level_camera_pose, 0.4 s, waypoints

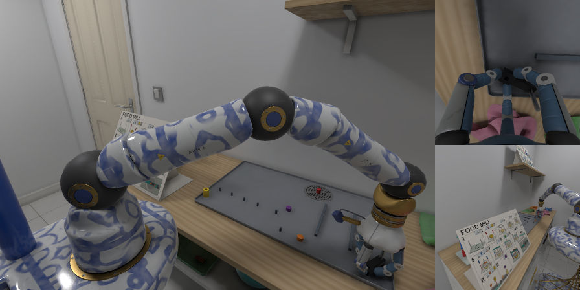R 381 482 375, 0 100 -1, 89 0 46, 24, tips 0 -20 146, 18 10 146, -17 10 147. Base. Camera 504, 0 38 92, 100 0 0
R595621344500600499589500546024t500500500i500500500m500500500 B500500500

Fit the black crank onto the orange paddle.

R595618344500600499589500546008t500511495i484492492m516492491
